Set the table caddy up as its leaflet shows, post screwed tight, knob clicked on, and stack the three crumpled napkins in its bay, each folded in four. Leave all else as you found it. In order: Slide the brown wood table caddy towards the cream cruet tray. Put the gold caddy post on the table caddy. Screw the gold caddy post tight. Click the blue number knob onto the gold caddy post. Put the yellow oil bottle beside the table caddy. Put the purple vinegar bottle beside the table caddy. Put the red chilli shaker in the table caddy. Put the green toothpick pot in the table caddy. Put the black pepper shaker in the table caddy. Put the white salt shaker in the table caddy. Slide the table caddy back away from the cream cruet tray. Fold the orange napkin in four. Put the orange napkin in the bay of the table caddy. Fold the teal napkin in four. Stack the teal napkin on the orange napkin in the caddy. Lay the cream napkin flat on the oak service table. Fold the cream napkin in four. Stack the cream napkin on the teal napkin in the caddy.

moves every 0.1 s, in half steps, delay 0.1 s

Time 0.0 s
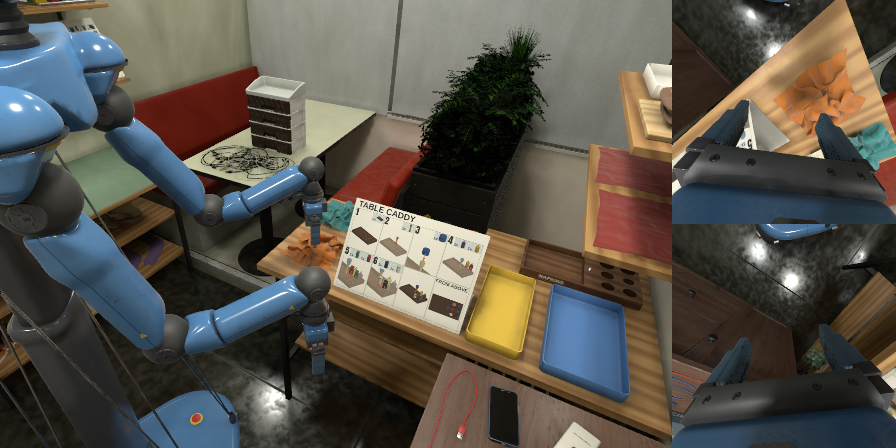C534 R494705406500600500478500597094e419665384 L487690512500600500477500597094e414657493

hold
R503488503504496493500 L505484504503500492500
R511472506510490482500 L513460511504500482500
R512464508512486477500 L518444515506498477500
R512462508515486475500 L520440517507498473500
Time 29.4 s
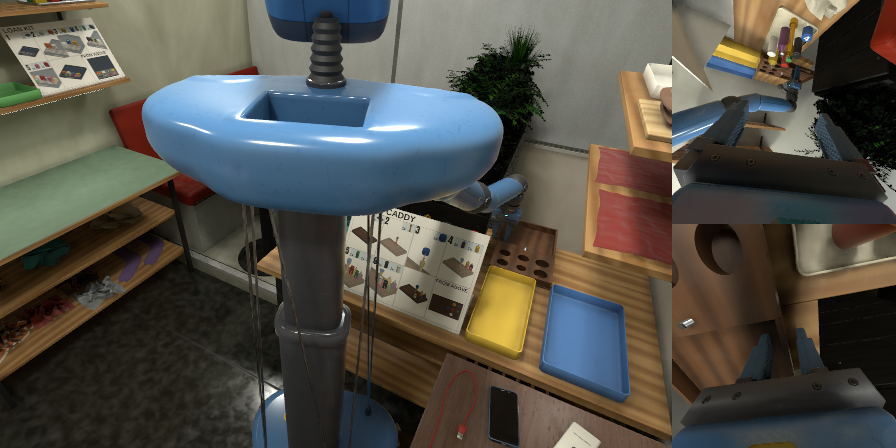C534 R665724559501600500412501548044e608648505 L541647564583553484519500598094e469670520

hold
hold
hold
hold
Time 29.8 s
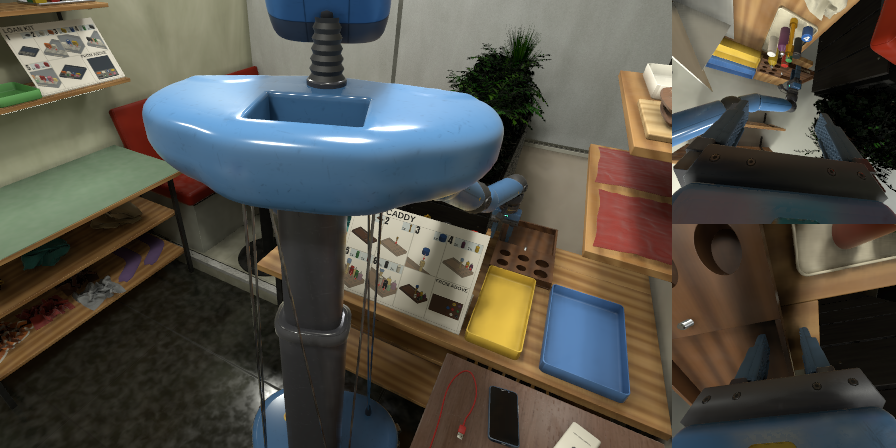C534 R665725559501600500413501549044e608648505 L541647564583553484519500598094e469670520

hold
R500490500e502488501 L500490500e500492500
R500476500e502474501 L500476500e500476500
R500462500e502460501 L500462500e500462500
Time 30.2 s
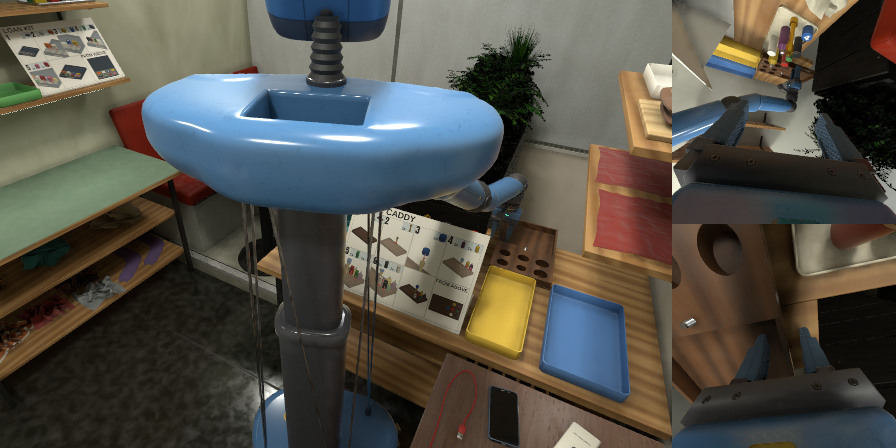C534 R665723559501600500413501549044e609647505 L541645564583553484519500598094e469669520

R499452497e501458498 L499452497e501456503
R499446497e499460497 L499446497e503454505
R498450499e499460497 L499450497e501454504
R500456500e500458500 L500456500e499458502
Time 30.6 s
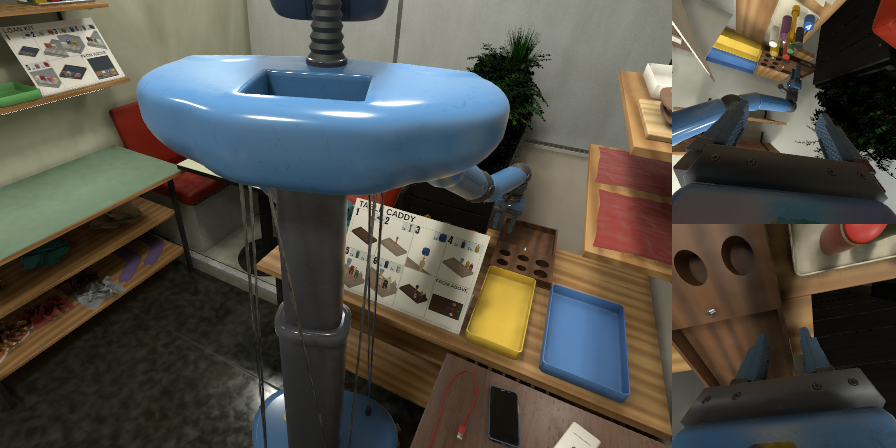C534 R665712559501600500413501549044e608639505 L541634564583553484519500598094e469660520

R500456500e500458500 L500456500e499458502
R500458500e502456501 L500458500e500458500
R500460500e502454501 L500460500e499458497
R500468500e503450503 L500468500e497462495
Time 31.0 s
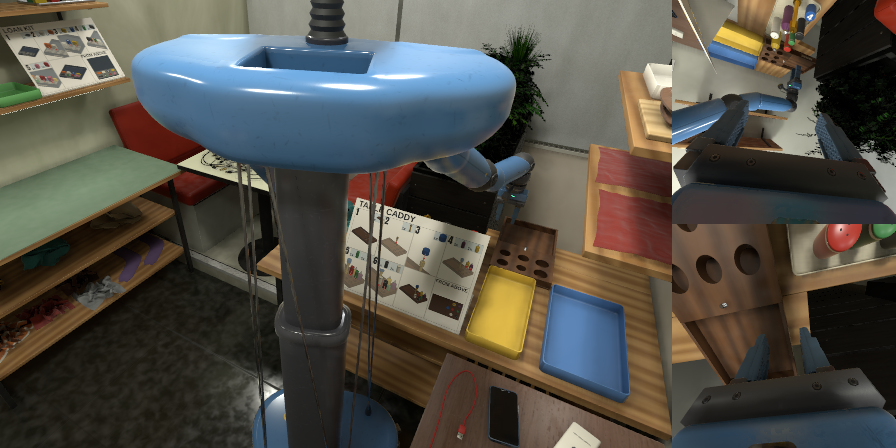C534 R665702559501600500413501549044e608627505 L541624564583553484519500598094e469648520

R498482499e503466503 L498482499e497478495
Re502490501
R500500500 L500500500
hold
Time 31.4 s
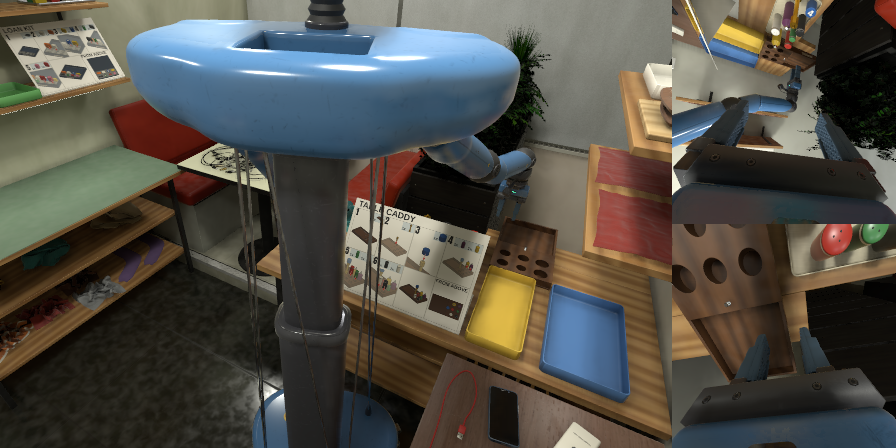C534 R665700559501600500413501549044e609622505 L541622564583553484519500598094e469645520

hold
hold
B496501500
B485505500
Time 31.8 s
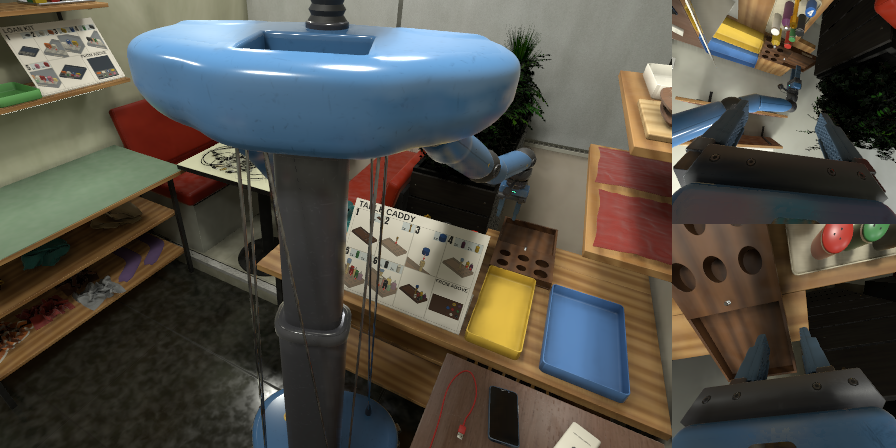C534 R665700559501600500413501549044e609622505 L541622564583553484519500598094e469645520

B470511500
B458515500
B450518500
B447519500
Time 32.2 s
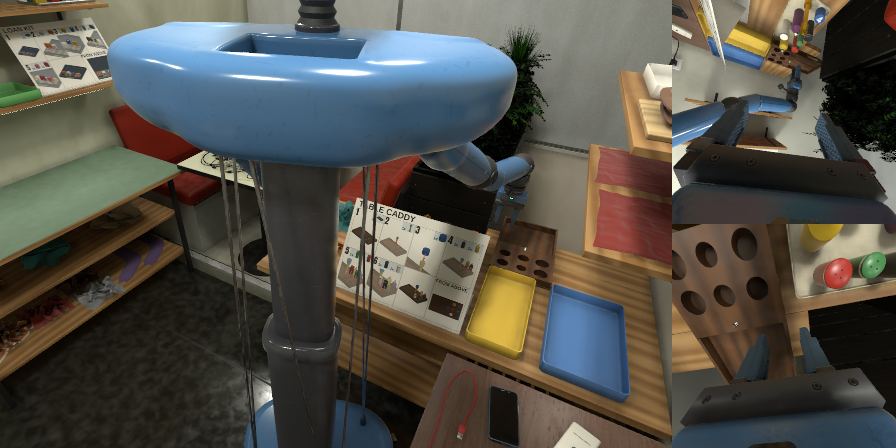C534 R659701547500600499413501549044e603622495 L535622553583553483519501598094e463645509

B449518500
B457515500
B468511500
B482507500
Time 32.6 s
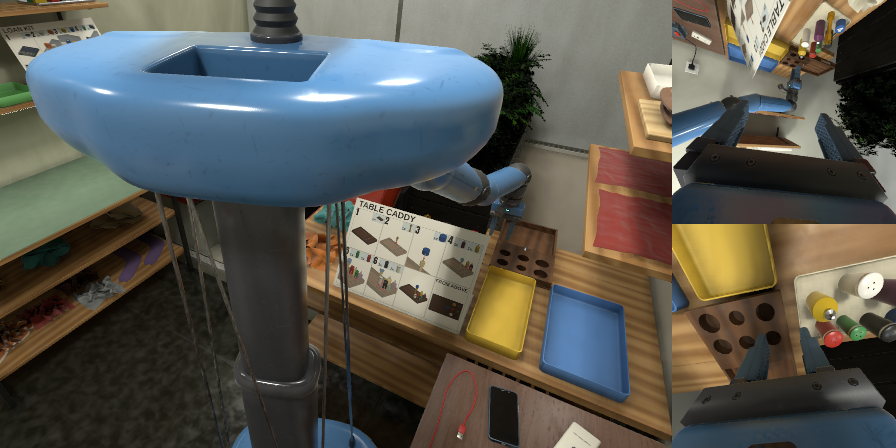C534 R646698523501600501413501549044e590623471 L521621528584553484519499598094e450645485

hold
hold
hold
hold
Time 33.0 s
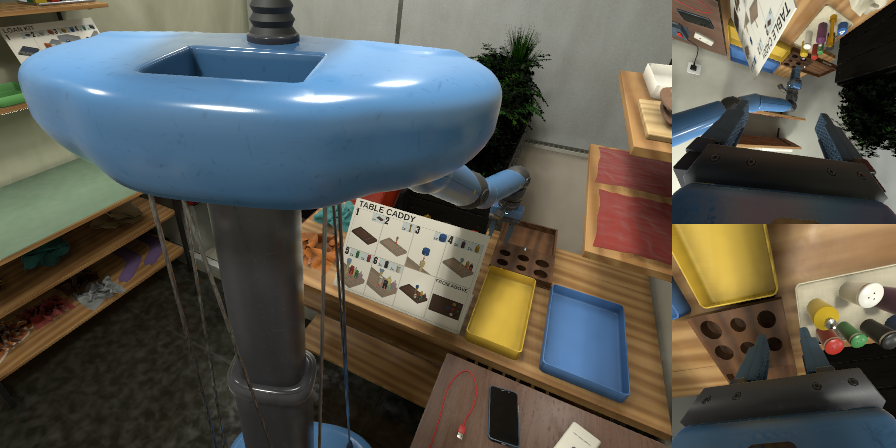C534 R646700524501600500413501549044e589623470 L522622529583553484519500598094e450645484

hold
hold
R478474514500494500500 B500500500
R462460538500488500500
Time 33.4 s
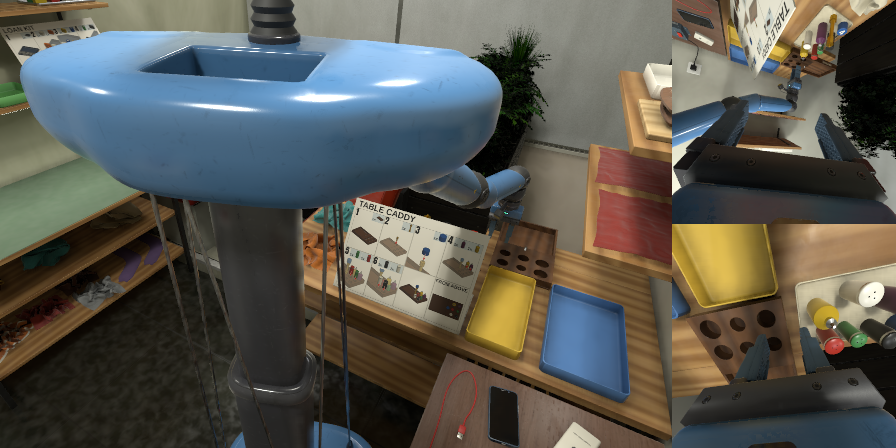C534 R645699524501600500412501548044e589622470 L522621528583553484519500598094e450645484

R453464552500486500500
R449474552499486502500
R442484548501486503500
R437492544502488501500
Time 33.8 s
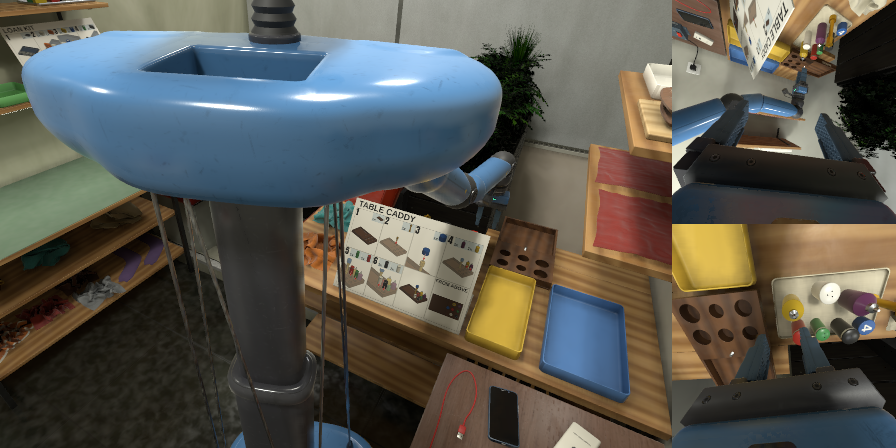C534 R633692536500600500407500537044e582625474 L522622529583553484519500598094e450645484

R433498536500488500500
R433498536500488500500
R433500536500490500500
R430502533500490500500
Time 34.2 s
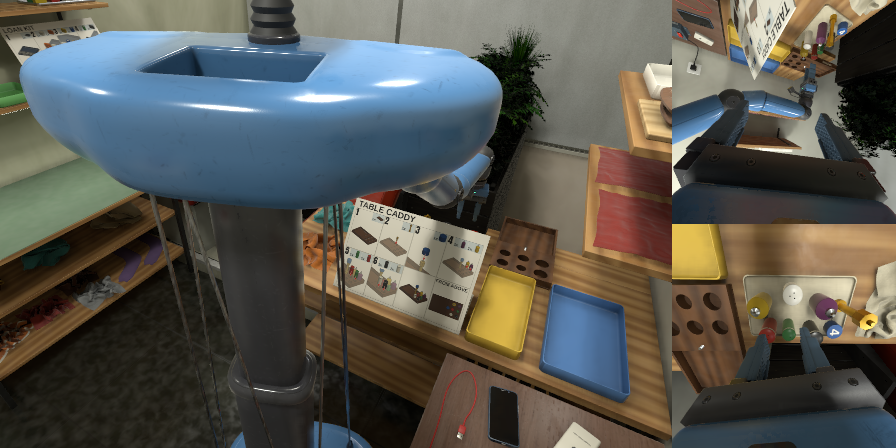C534 R620691543500600500405500530044e576627477 L522621528583553484519500598094e450645484

R428500531500488500500
R429500529500488500500
R428500526500488500500
R427502524501488503500
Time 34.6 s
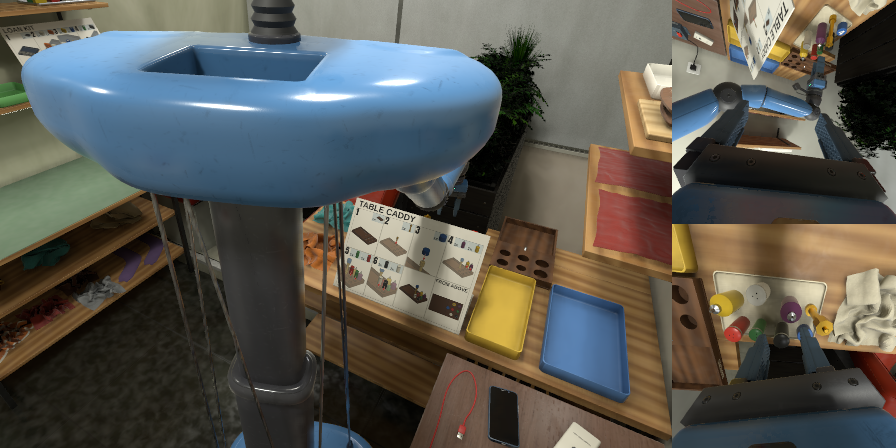C534 R604692550501600500402501521044e568631479 L522622529583553484519500598094e450645484

R434514520501490503500
R446526518500492500500
R469520511
hold
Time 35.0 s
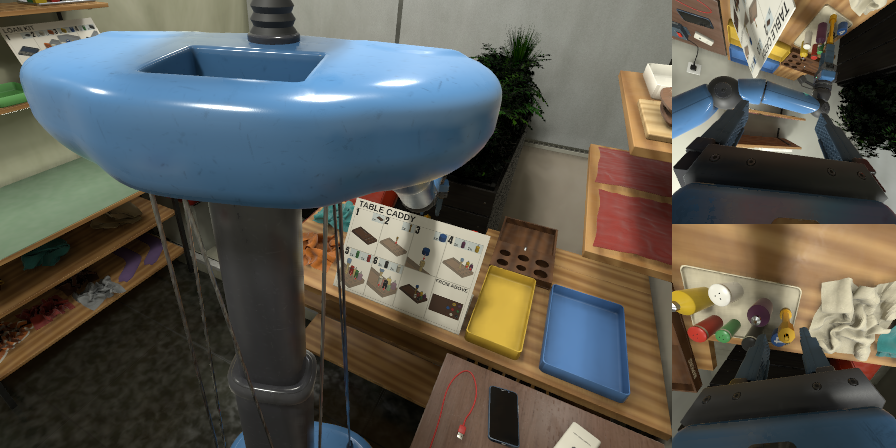C534 R590695554500600500401500514044e561633480 L522622529583553484519500598094e450645484

hold
hold
hold
hold
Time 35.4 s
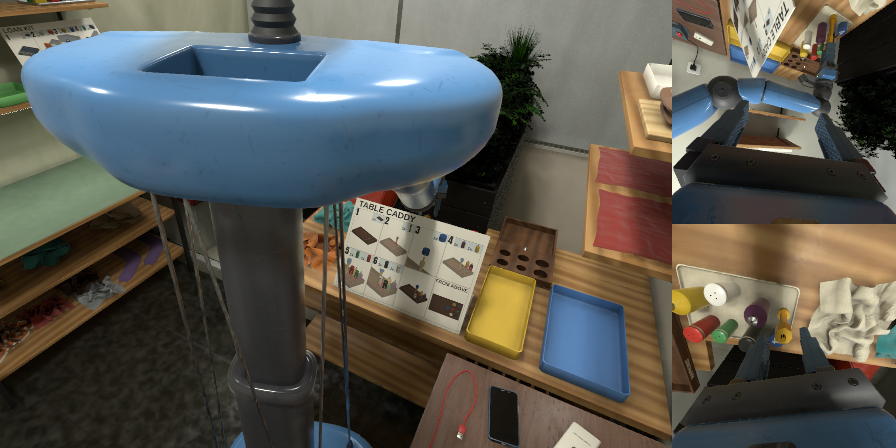C534 R591696554500600500401500514044e560633480 L522622529583553484519500598094e450645484

R501516503500498500500
R504532506
R503538505500498500500
R501538503500498500500
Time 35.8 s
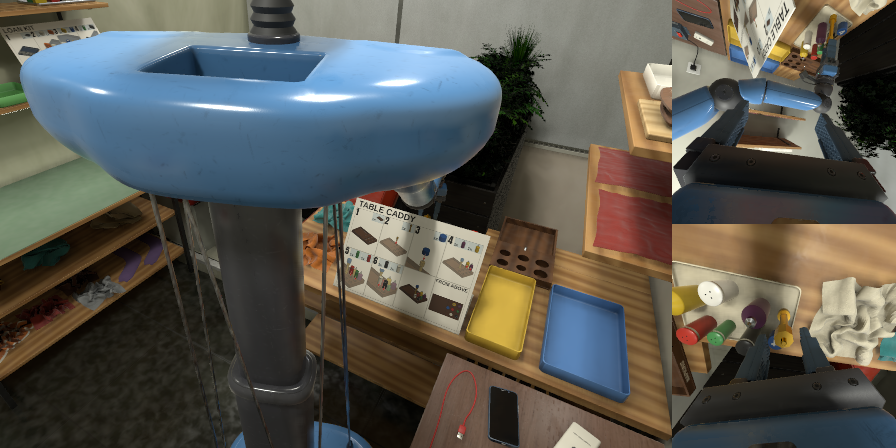C534 R591700555500600500401500513044e561631482 L522622529583553484519500598094e450645484

R500536500
R501532498
R499520497
R500506500
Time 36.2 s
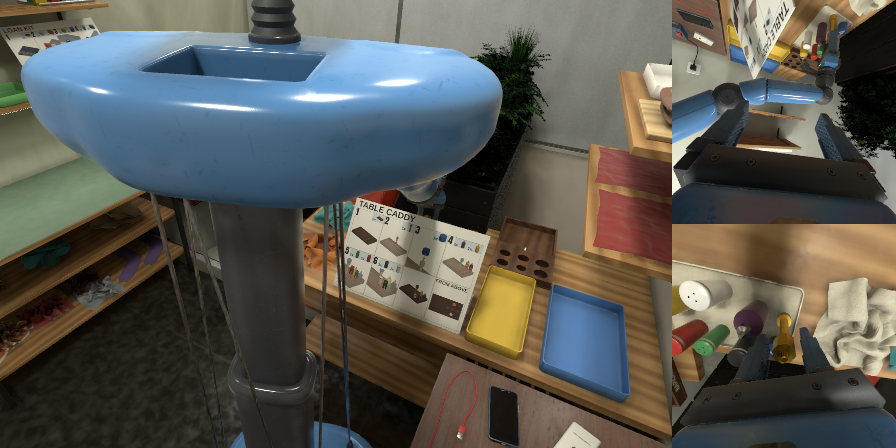C534 R591708555500600500401500513044e562629484 L522622529583553484519500598094e450645484

hold
R500498500
R500498500500500500460
R500500500500500500460
R500498500500500500460
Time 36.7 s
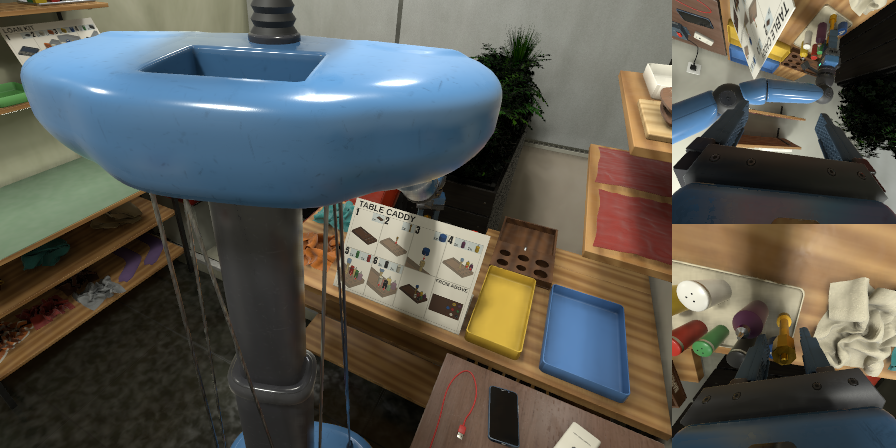C534 R591708555500600500401500513044e562628484 L522622529583553484519500598094e450645484

hold
hold
R499500497500500500469
hold
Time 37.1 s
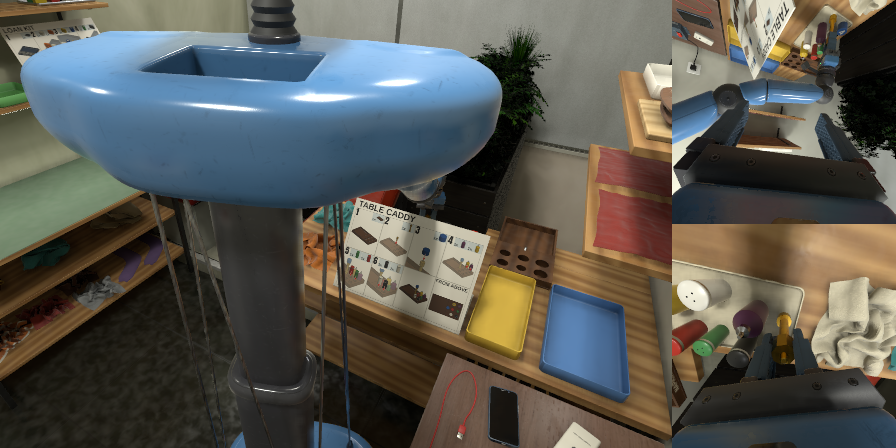C534 R591708555500600500401500513027e562628484 L522622529583553484519500598094e450645484

hold
R500500500
hold
hold
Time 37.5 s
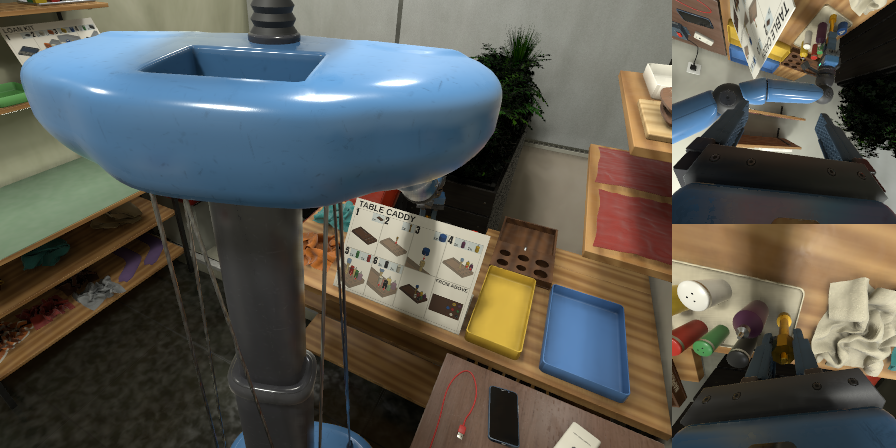C534 R591708555500600500401500513027e562628484 L522622529583553484519500598094e450645484

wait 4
R500502500
R500504500
hold
hold
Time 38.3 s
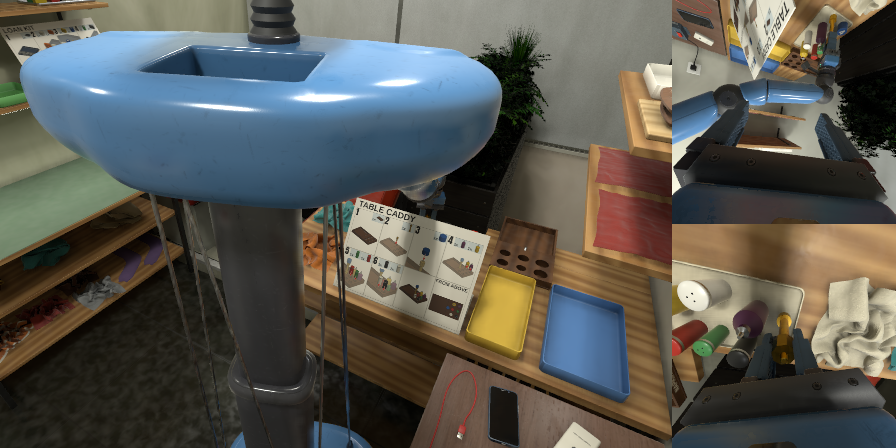C534 R591708555500600500401500513027e562628484 L522621529583553484519500598094e450645484

hold
R500466500500498500500
R502430501500496500500
R511414499500492500500
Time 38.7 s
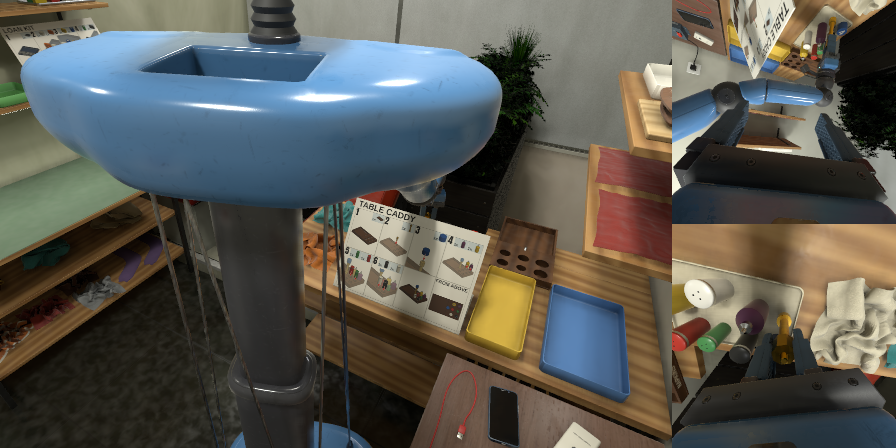C534 R591703556500600500401500512027e561629483 L522622529583553484519500598094e450645484

R520416498500486500500
R531422496500480500500
R539432492500476500500
R542450487500472500500
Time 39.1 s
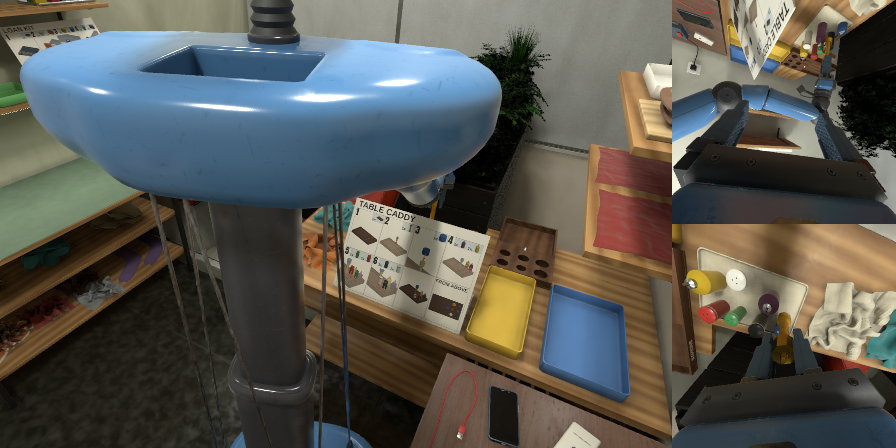C534 R596686555500600501400500499027e563630482 L522621529583553484519500598094e450645484

R547470480500470500500
R548480476500468500500
R549482474500466500500
R548488472498466499500
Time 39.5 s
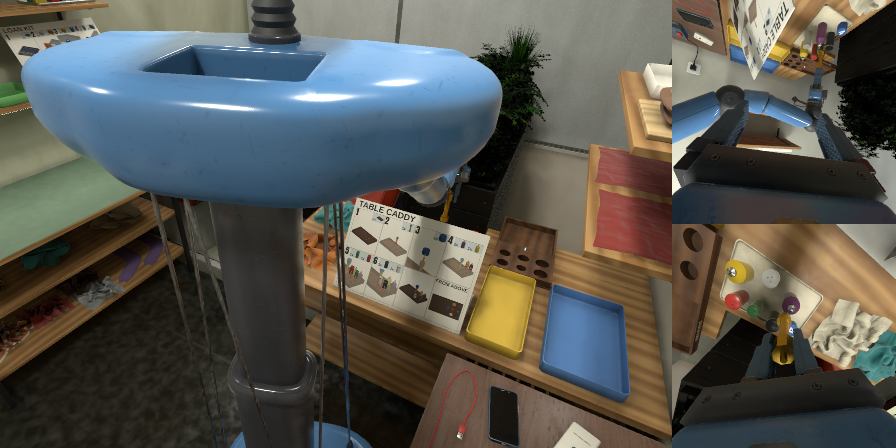C534 R607679551500600501403500476027e568628481 L522622529583553484519500598094e450645484

R546494471498466499500
R543498472500468500500
R543500472500468500500
R542500470500466500500
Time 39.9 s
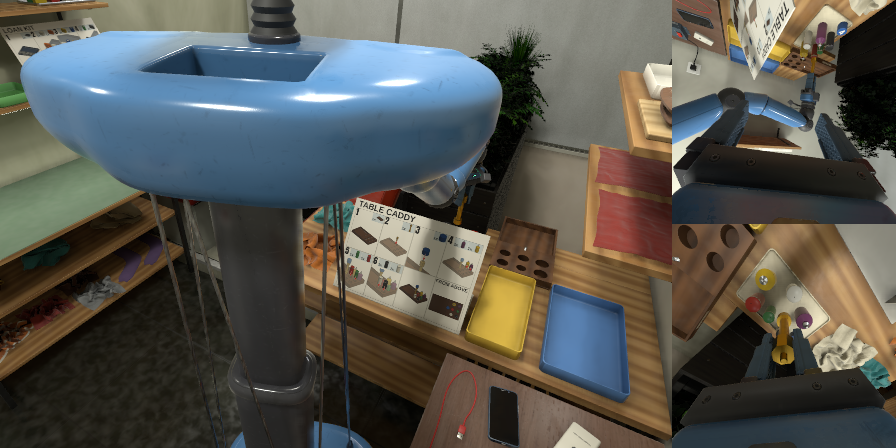C534 R618678544500600500414500449027e574628478 L522622529583553484519500598094e450645484

R542498470501466498500
R539498471501468498500
R538498469500468500500
R538500469500466500500
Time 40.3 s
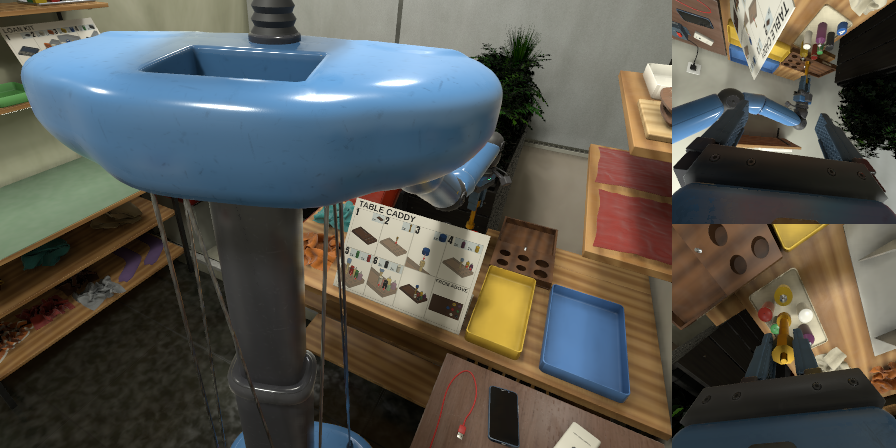C534 R627678537500600500430500429027e579628474 L522622529583553484519500598094e450645484

R539500467500466500500
R539500467500466500500
R537500466500466500500
R537498464500468500500
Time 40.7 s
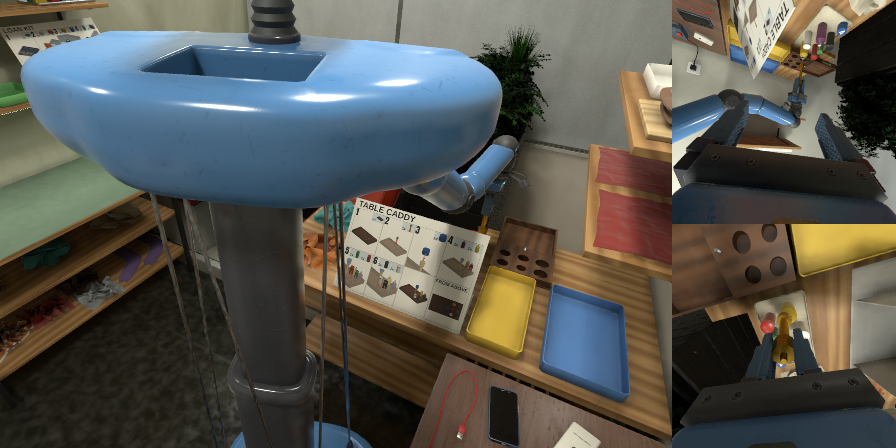C534 R635679531500600500448500414027e582628472 L522622529583553484519500598094e450645484

R536498463500468500500
R536498462500466500500
R537500460499466497500
R537504458499466497500
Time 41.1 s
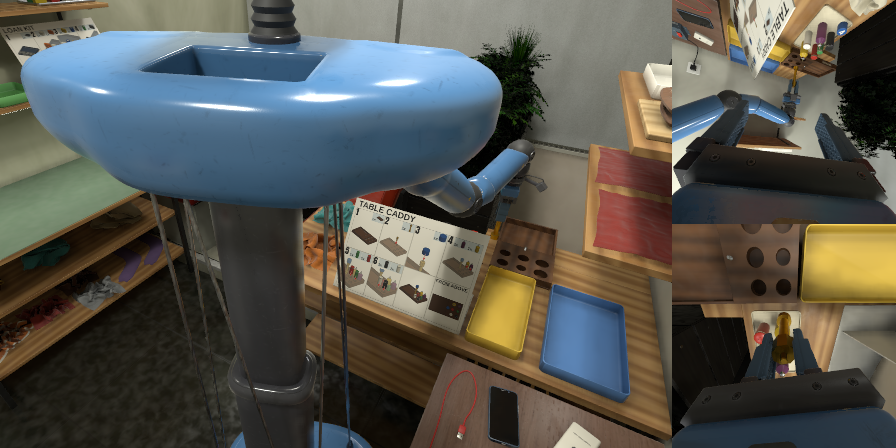C534 R643679523499600500472500404027e586628468 L522622529583553484519500598094e450645484

R536508457500466500500
R534512455500468500500
R535516453500468500500
R535518453500466500500
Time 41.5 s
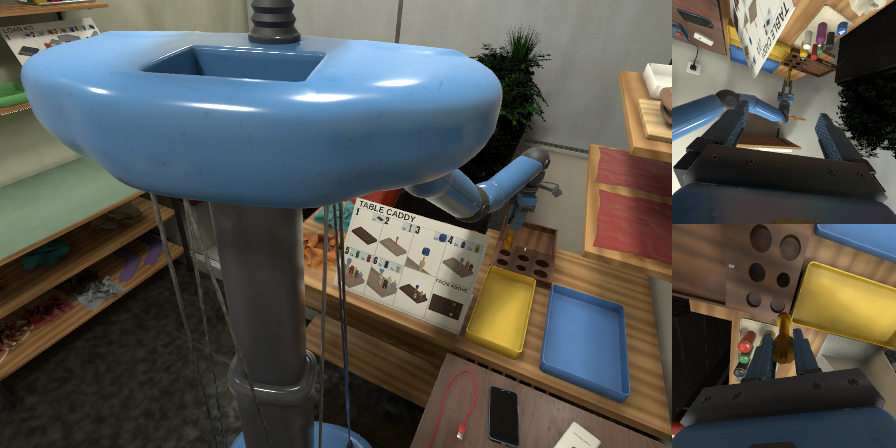C534 R651681513500600500497500400027e589629463 L522622529583553484519500598094e450645484

R533522452500466500500
R532524450500466500500
R529522451500468500500
R518514470500482500500
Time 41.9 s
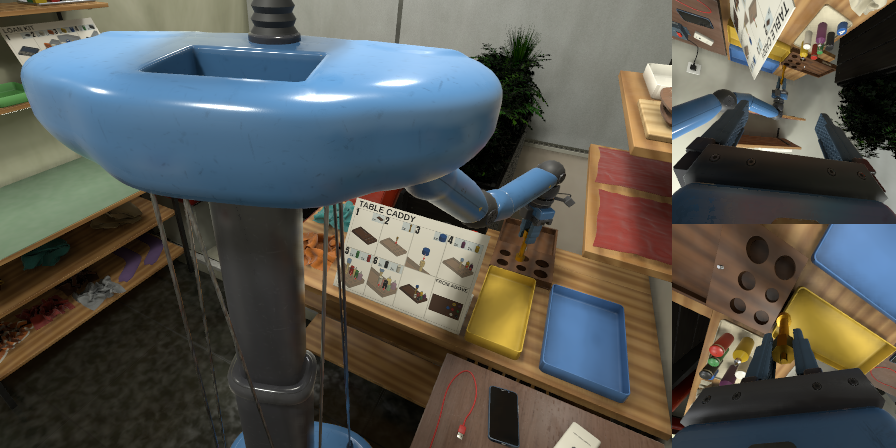C534 R660687501500600500526500403027e593630457 L522622529583553484519500598094e450645484

hold
R500498500
hold
R498498499
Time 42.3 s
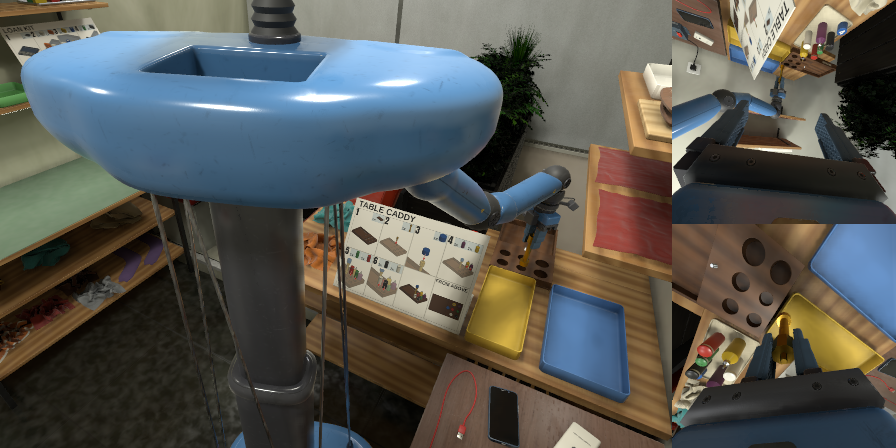C534 R660688500500600500528500404027e594629456 L522622529583553484519500598094e450645484

hold
B501500500
B505498500
R500498500500498500500 B511496500
B517494500
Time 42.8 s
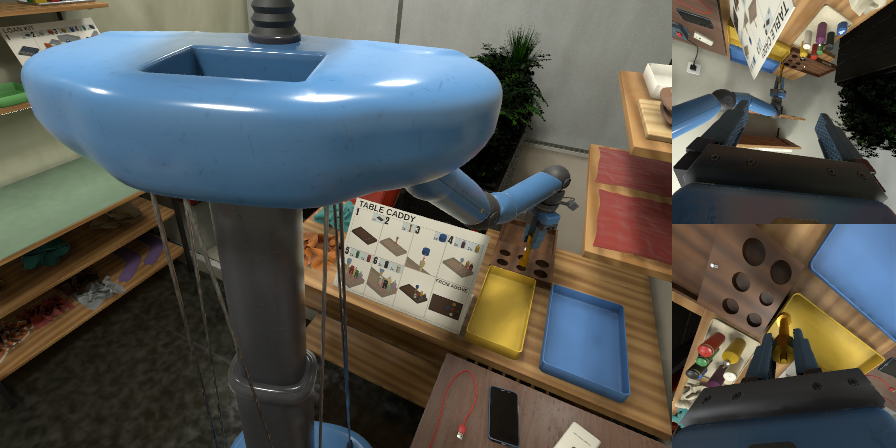C534 R661687500500600500528500404027e594630457 L522621529583553484519500598094e450645485

B521492500
B525490500
B528489500
B530489500
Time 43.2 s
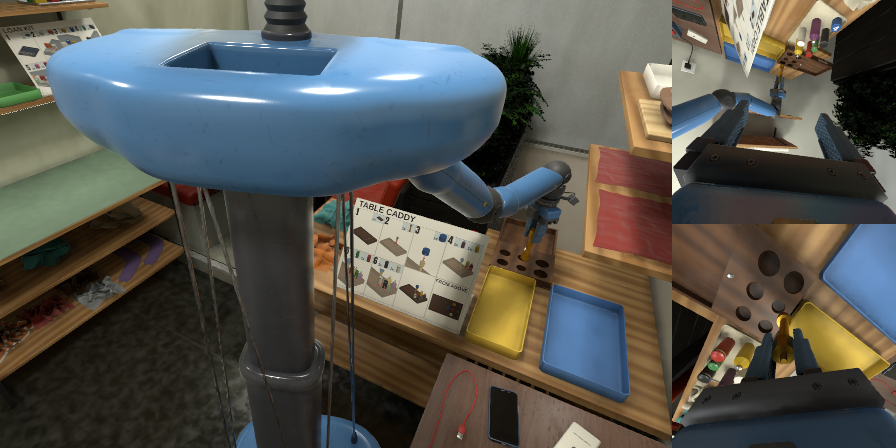C534 R665687509500600500528500404027e599630465 L527621538583553484519500598094e455645493

B530489500
B530489500
B529489500
B527490500
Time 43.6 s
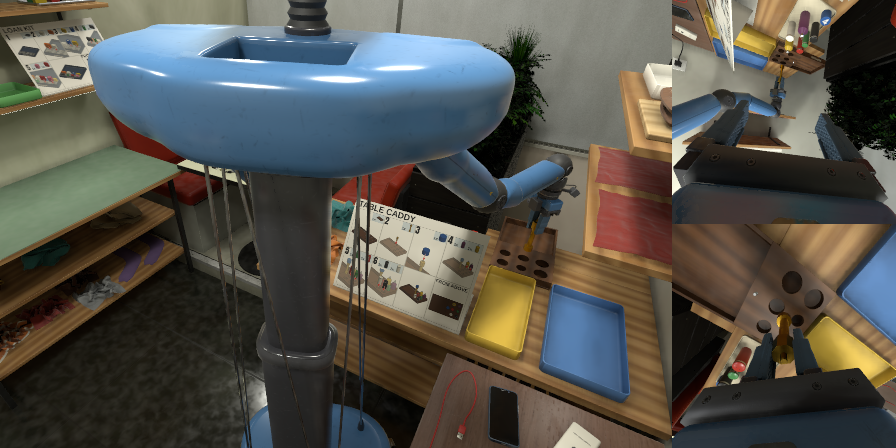C534 R673687521500600500528500404027e606630478 L534622550583553484519500598094e462645506

B524491500
B520493500
B516494500
B510496500
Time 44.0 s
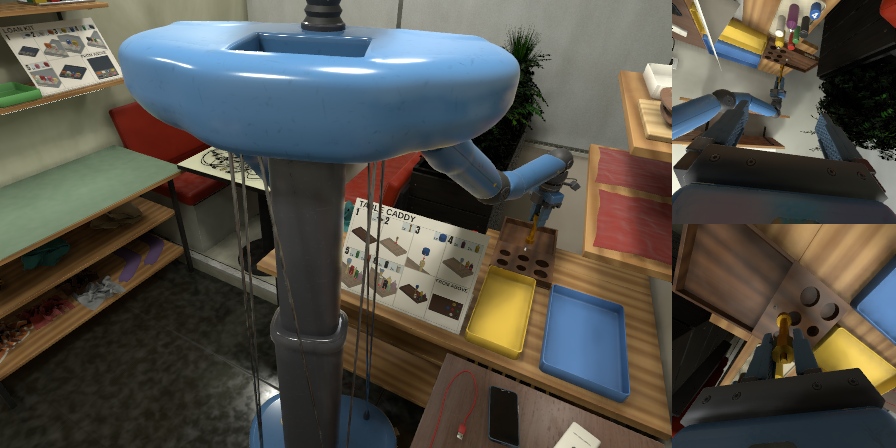C534 R679688533499600500528500404027e612630489 L541622562583553484519500598094e468645518

B505498500
hold
hold
hold
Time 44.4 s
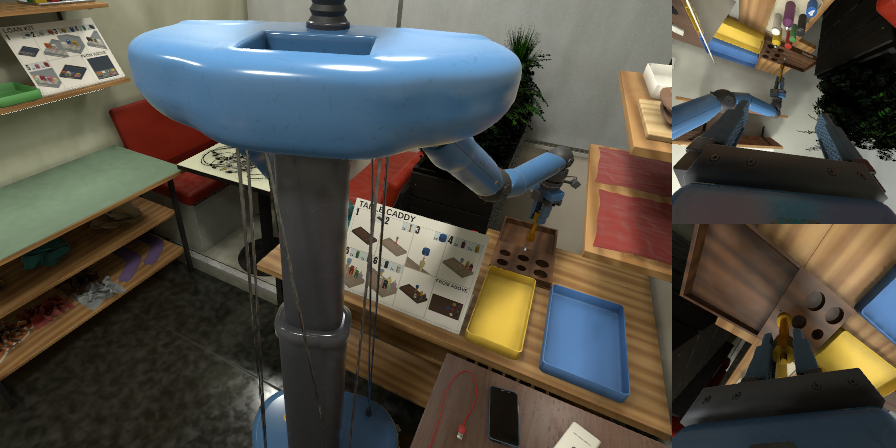C534 R680687534500600500528500404027e613630491 L541622563583553484519500598094e469645519

hold
hold
hold
hold
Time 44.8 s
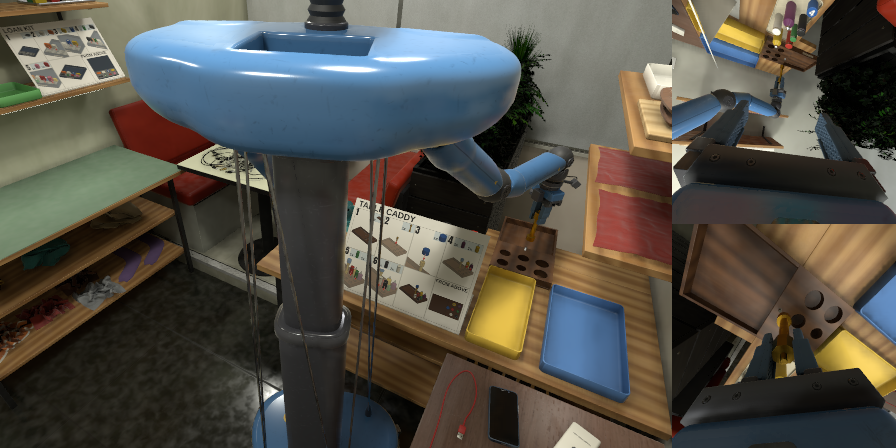C534 R680687534500600500528500404027e613630490 L541621563583553484519500598094e469645519

hold
hold
hold
hold
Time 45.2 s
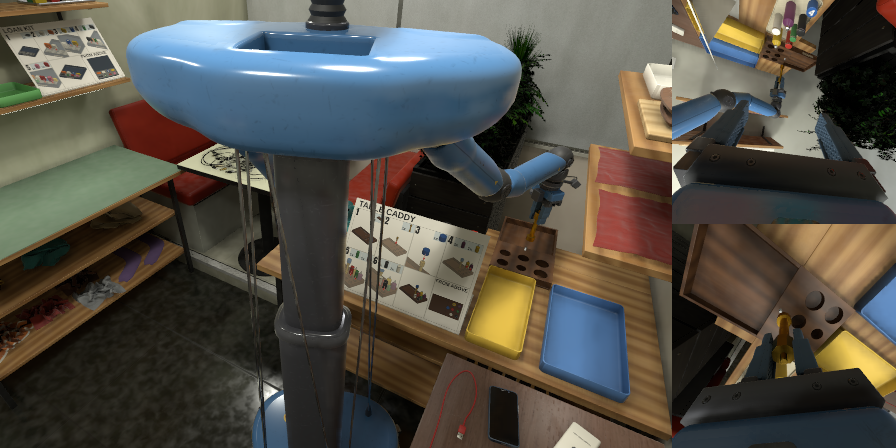C534 R680687534500600500528500404027e613630491 L541622563583553484519500598094e469645519

R502506507
R502516511
R502520511
R502520507501502498500
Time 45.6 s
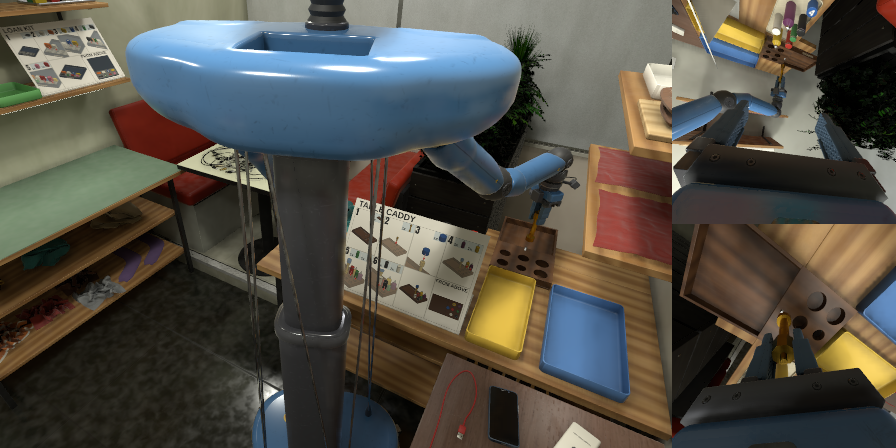C534 R680690536499600500528500404027e614628492 L541622563583553484519500598094e469645519

R501520503
R498520499
R500512500
hold
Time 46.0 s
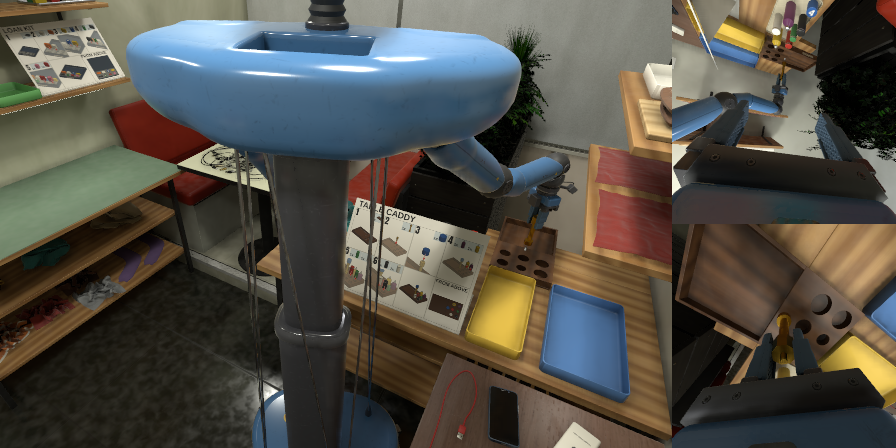C534 R680694536500600500528500404027e614627492 L541622563583553484519500598094e469645519

R500498500
hold
hold
R498502499
R500506500
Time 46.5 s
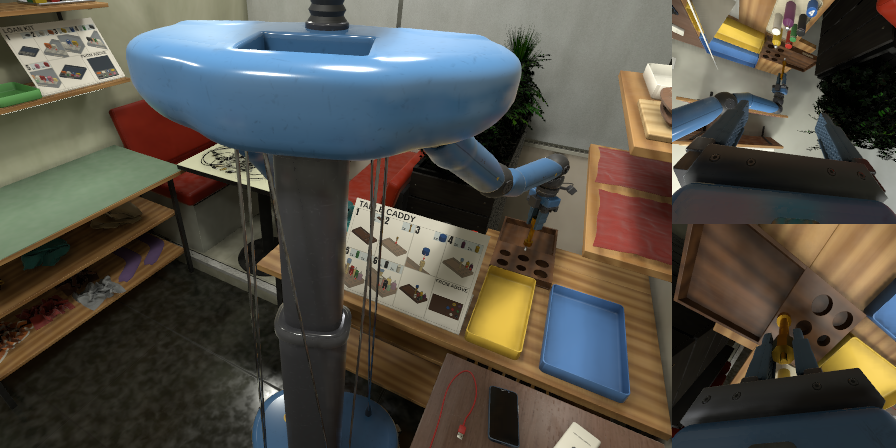C534 R680695537500600500528500404027e614627492 L541622563583553484519500598094e469645519

R500508500
R500508500
R498508499
R500506500
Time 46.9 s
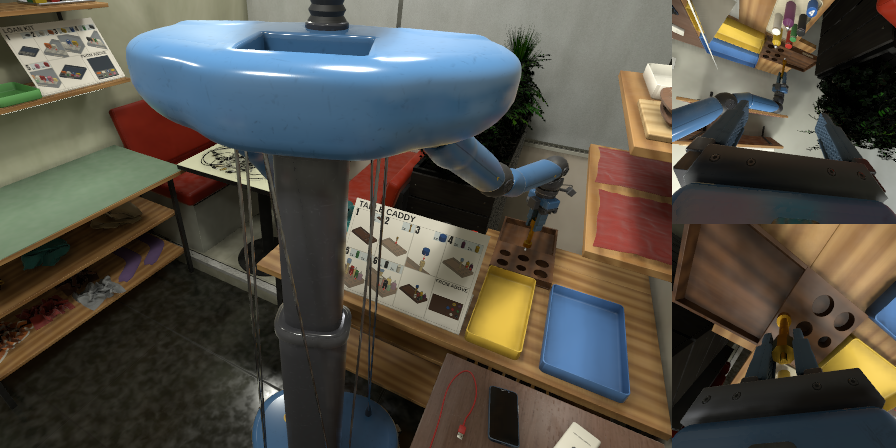C534 R680697537500600500528500404027e614627493 L541622563583553484519500598094e469645519

R500506500
R500506500
R500504500
hold
